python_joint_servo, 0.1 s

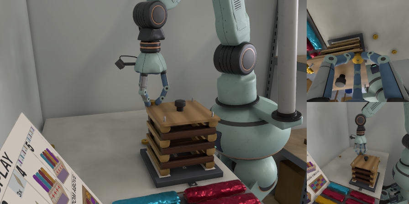R joints -21 2 123 -4 48 156, 330 126 195, 0 0 -100, -67 -74 0, 20, tips 0 -18 146, 15 9 145, -17 8 146. Torso joints 248. Base. Camera 537 885 444, -26 -92 -31, -96 27 0
arm.servo_j([-0.360, 0.028, 2.138, -0.075, 0.829, 2.714])
arm.gripper.move(0.020)
arm.move_thumb(0.000, -0.018, 0.146)
arm.move_index(0.015, 0.009, 0.145)
arm.move_middle(-0.017, 0.008, 0.146)
torso.move(0.248)
base.move(0.000, 0.000, 0.000)

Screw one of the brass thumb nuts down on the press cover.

arm.servo_j([-0.364, 0.023, 2.139, -0.077, 0.833, 2.906])
arm.gripper.move(0.005)
arm.move_thumb(0.000, 0.003, 0.134)
arm.move_index(-0.012, -0.003, 0.127)
arm.move_middle(0.011, -0.009, 0.126)
